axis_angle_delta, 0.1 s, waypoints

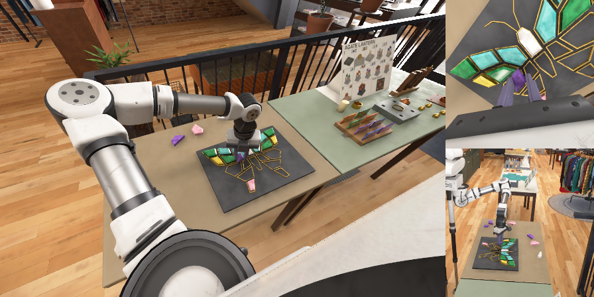R 576 -252 62, 0 0 -100, -46 -89 0, 25. Base. Camera 241 -31 574, 59 -26 -76, -40 -92 0

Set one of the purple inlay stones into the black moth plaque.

position: -1.5 -2.4 -0.9; rotation: 0.00 0.00 1.00 5.0; gripper: 1.4
base: 0.0 0.0 0.0
